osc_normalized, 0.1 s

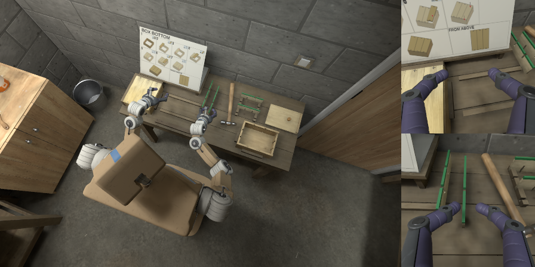R 557 -68 101, 82 -3 -57, -2 -100 2, 22, tips 0 -20 146, 0 19 146. L 518 226 201, 81 -12 -57, -14 -99 0, 59, tips 0 38 146, 0 -38 146. Base. Camera -4 -227 1385, 29 12 -95, 35 -94 -1

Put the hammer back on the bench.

[0.000, 0.000, 0.000, 0.000, 0.000, 0.000, 0.65, 0.000, 0.000, 0.000, 0.000, 0.000, 0.000, 0.000, 0.000, 0.000, 0.000, 0.000, 0.000, 0.05, 0.000, 0.000, 0.000, 0.000, 0.000, 0.000, 0.000, 0.000, 0.000]
